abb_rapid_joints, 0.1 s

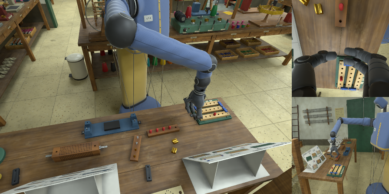R joints 100 32 -118 103 -65 2 2, 754 -156 116, 2 1 -100, -92 38 -1, 17, tips 0 -21 158, 15 19 160, -15 19 160. Torso joints 759. Base. Camera 1098 -800 880, -57 45 -68, 60 80 2
MoveAbsJ [99.7,31.7,-118.1,102.9,-65.2,1.9,2.3], vmax, fine, tool0;
g_MoveTo 17.5;
Set_thumb [0.0,-20.7,158.3];
Set_index [15.2,19.3,160.1];
Set_middle [-15.2,19.4,160.1];
Set_torso [758.9];
Set_base [0.0,0.0,0.0];

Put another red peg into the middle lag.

MoveAbsJ [100.2,36.6,-119.2,105.5,-65.3,1.1,-0.3], vmax, fine, tool0;
g_MoveTo 17.3;
Set_thumb [0.0,-20.1,158.5];
Set_index [15.2,18.9,160.0];
Set_middle [-15.2,19.5,160.1];
Set_torso [758.0];
Set_base [-0.1,-0.1,0.0];
